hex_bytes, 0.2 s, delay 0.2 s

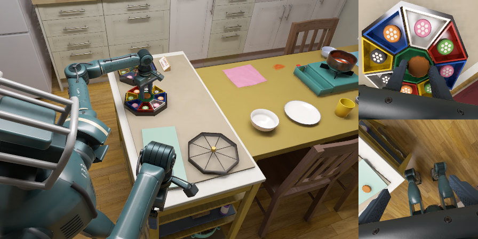R -20 684 368, 0 100 0, -18 0 -98, 110. L -121 865 1062, 0 100 -1, -66 -1 -75, 41. Base. Camera 937, 4 70 72, 100 -5 0

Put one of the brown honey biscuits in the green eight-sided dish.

8008008008008008000007EE7F87FE800800800A26800800800
